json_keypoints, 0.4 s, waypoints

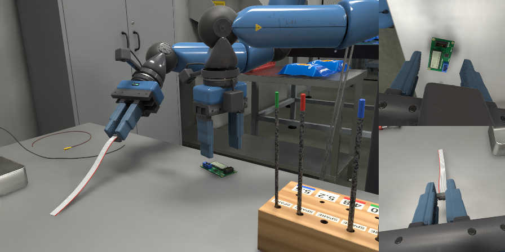R 664 -284 90, 78 30 -55, 36 -93 0, 17. L 522 -133 56, 0 0 -100, 99 -11 0, 62. Camera 978 297 287, -63 -72 -29, -74 67 -4
{"right": {"points": [570.3, -320.0, 156.6, 656.9, -266.9, 90.2, 670.1, -301.1, 90.1]}, "left": {"points": [522.8, -133.4, 176.4, 563.1, -137.9, 56.2, 481.6, -128.5, 56.5]}}

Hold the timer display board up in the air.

{"right": {"points": [572.6, -322.2, 158.8, 661.9, -276.5, 92.3, 669.2, -295.2, 92.3]}, "left": {"points": [521.7, -132.7, 172.6, 562.1, -138.0, 52.5, 480.7, -127.8, 52.7]}}
